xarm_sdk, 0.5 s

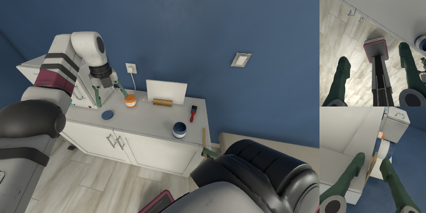R 177 -400 843, 92 37 -8, 7 6 100, 34. L 523 -66 1168, 0 0 -100, 0 -100 0, 100. Camera 118 -45 1475, 59 -39 -71, -55 -84 0
right.set_servo_cartesian([177.4, -399.9, 843.1, 94.8, 1.7, 112.2])
right.set_gripper_position(285)
left.set_servo_cartesian([523.4, -66.3, 1168.1, -180.0, 0.0, 0.0])
left.set_gripper_position(850)

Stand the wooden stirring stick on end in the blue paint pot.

right.set_servo_cartesian([176.9, -399.9, 842.8, 94.9, 1.8, 112.1])
right.set_gripper_position(0)
left.set_servo_cartesian([523.3, -66.4, 1168.2, -180.0, 0.0, 0.0])
